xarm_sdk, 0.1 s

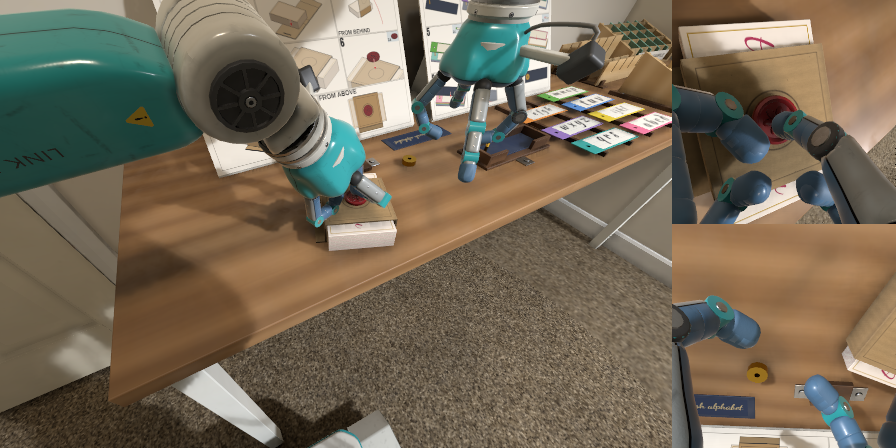R 372 -313 102, -1 -1 -100, 64 77 -1, 39, tips 0 -26 111, 96 0 109, 0 27 111, -96 0 109. L 393 -177 54, 23 -57 -79, 28 -74 62, 6, tips 0 0 123, 19 0 91, 0 -20 91, -19 0 91. Base. Head -25 45. Camera 150 -35 272, 63 -30 -71, -43 -90 0
right.set_servo_cartesian([371.8, -313.0, 101.7, -179.5, -0.1, 140.4])
right.set_gripper_position(265)
right.move_thumb(0.0, -26.1, 111.4)
right.move_index(95.9, 0.0, 108.6)
right.move_middle(0.0, 26.6, 111.2)
right.move_ring(-96.0, 0.0, 108.6)
left.set_servo_cartesian([392.6, -176.7, 54.3, 142.0, -0.4, 21.5])
left.set_gripper_position(42)
left.move_thumb(0.0, 0.0, 122.9)
left.move_index(19.4, 0.0, 90.9)
left.move_middle(0.0, -19.7, 91.1)
left.move_ring(-19.3, 0.0, 90.9)
base.move(0.0, 0.0, 0.0)
head.move(-25.5, 45.3)

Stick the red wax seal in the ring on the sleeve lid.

right.set_servo_cartesian([371.8, -312.9, 101.6, -179.5, -0.1, 140.4])
right.set_gripper_position(266)
right.move_index(96.2, 0.0, 108.4)
right.move_middle(0.0, 27.0, 111.1)
right.move_ring(-96.4, 0.0, 108.3)
left.set_servo_cartesian([393.4, -176.2, 48.2, 142.0, -0.4, 21.5])
left.set_gripper_position(43)
left.move_thumb(0.0, 0.3, 122.9)
left.move_index(19.2, 0.0, 91.3)
left.move_middle(0.0, -19.6, 91.6)
left.move_ring(-19.2, 0.0, 91.3)
base.move(0.2, 0.0, 0.0)
